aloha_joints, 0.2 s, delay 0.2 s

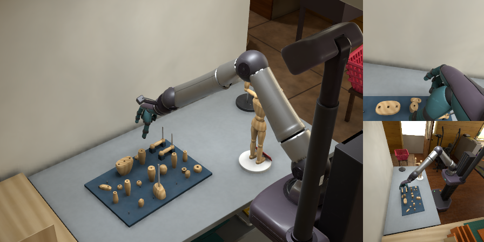R joints -1 51 19 79 -62 16 89, 725 166 195, 12 35 -93, 95 -32 0, 56, tips 15 -2 125, 15 95 126, 6 44 74, -10 40 66, -22 39 60. Torso joints 682. Base. Camera -688 1086 1517, 62 -49 -61, -62 -79 0
[-0.011, 0.896, 0.326, 1.380, -1.087, 0.282, 1.548, 0.59, 0.015, -0.002, 0.125, 0.015, 0.095, 0.126, 0.006, 0.044, 0.074, -0.010, 0.040, 0.066, -0.022, 0.039, 0.060, 0.682, 0.000, 0.000, 0.000]

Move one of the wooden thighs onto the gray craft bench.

[-0.069, 0.951, 0.253, 1.353, -1.117, 0.269, 1.592, 0.35, 0.015, 0.014, 0.125, 0.015, 0.076, 0.126, 0.006, 0.043, 0.075, -0.010, 0.041, 0.066, -0.021, 0.039, 0.060, 0.682, 0.000, 0.000, 0.000]
